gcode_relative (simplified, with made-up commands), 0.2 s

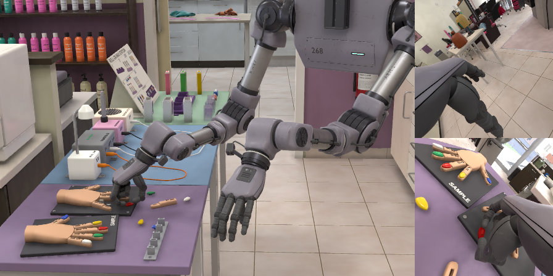R 489 -461 11, 1 -1 -100, 79 -61 1, 11, tips 15 27 109, 22 61 110, 5 44 70, -11 40 61, -27 38 56. L 675 17 139, 14 -4 -99, -99 -11 -14, 96, tips 15 12 123, 26 -105 124, 5 -106 125, -16 -106 122, -40 -102 103. Base. Camera 1730 704 739, -78 -55 -30, -57 82 -2

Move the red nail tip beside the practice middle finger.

T1 G91 G1 X0.0 Y0.0 Z0.0 A0.0 B0.0 C0.0 S0.0
T1 M100 (middle) 0.0 0.1 -1.9
T1 M100 (ring) 0.0 0.0 -1.7
T1 M100 (little) 0.0 0.0 -0.9
